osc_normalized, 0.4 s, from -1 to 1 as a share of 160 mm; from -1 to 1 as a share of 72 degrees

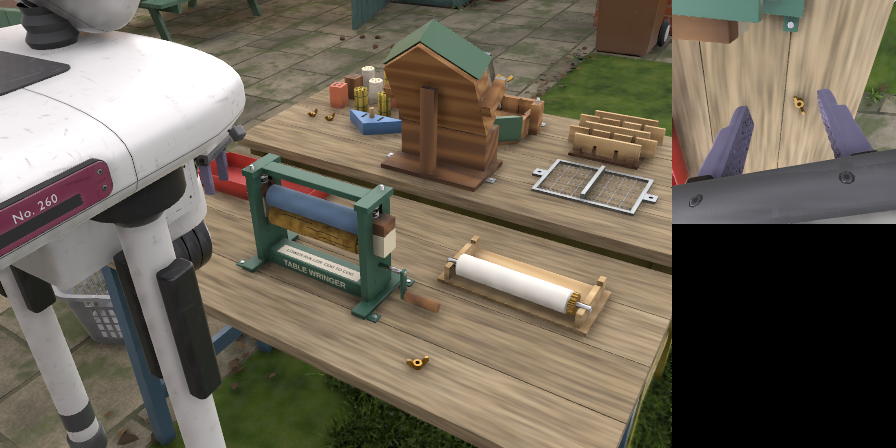R 648 311 981, 0 1 -100, -96 -27 0, 56. Base. Camera -219 -622 1636, 69 49 -53, 55 -83 -6

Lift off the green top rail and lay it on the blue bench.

[0.147, -0.529, 0.429, 0.003, -0.001, -0.138, -0.01, 0.000, 0.000, 0.000]
